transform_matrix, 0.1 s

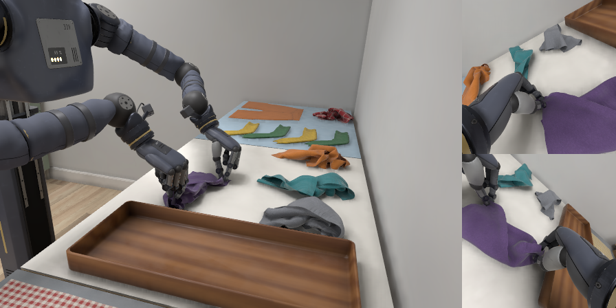R 467 -99 43, 2 5 -100, 100 7 2, 0, tips 16 41 123, 16 56 125, 7 45 63, -10 43 56, -22 42 51. L 534 87 20, 4 -25 -97, -100 0 -4, 0, tips 15 -38 126, 18 -53 126, 6 -44 65, -10 -42 58, -22 -40 52. Base. Camera 781 -744 401, -25 91 -34, 96 28 4
right matrix: -0.071 0.997 0.017 0.467 0.996 0.070 0.054 -0.099 0.052 0.021 -0.998 0.043; gripper: 0.000; thumb: 0.016 0.041 0.123; index: 0.016 0.056 0.125; middle: 0.007 0.045 0.063; ring: -0.010 0.043 0.056; little: -0.022 0.042 0.051
left matrix: -0.005 -0.999 0.041 0.534 -0.969 -0.005 -0.245 0.087 0.245 -0.041 -0.969 0.020; gripper: 0.000; thumb: 0.015 -0.038 0.126; index: 0.018 -0.053 0.126; middle: 0.006 -0.044 0.065; ring: -0.010 -0.042 0.058; little: -0.022 -0.040 0.052
base: 0.000 0.000 0.000

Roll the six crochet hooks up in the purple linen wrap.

right matrix: -0.071 0.997 0.017 0.467 0.996 0.070 0.054 -0.099 0.053 0.021 -0.998 0.043; thumb: 0.016 0.051 0.119; index: 0.018 0.045 0.120; ring: -0.010 0.042 0.056; little: -0.022 0.041 0.051
left matrix: -0.005 -0.999 0.041 0.535 -0.970 -0.005 -0.245 0.089 0.245 -0.041 -0.969 0.032; thumb: 0.014 -0.039 0.124; index: 0.016 -0.055 0.125; middle: 0.006 -0.044 0.071; ring: -0.010 -0.040 0.066; little: -0.021 -0.040 0.058
